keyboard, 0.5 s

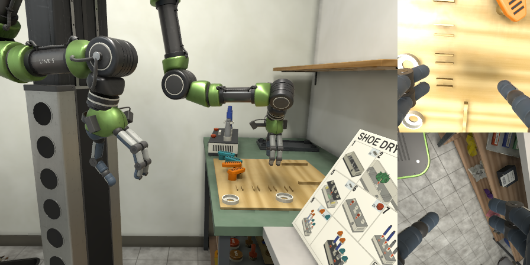R -149 205 545, 35 93 -12, 88 -37 -31, 60, tips 0 -39 145, 12 38 146, -12 38 146. L 261 280 940, 0 100 1, 4 -1 100, 82, tips 0 50 145, 12 -49 147, -12 -49 147. Base. Camera 396, 0 21 98, 100 -1 0

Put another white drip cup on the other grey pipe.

L> d13 f39 s88
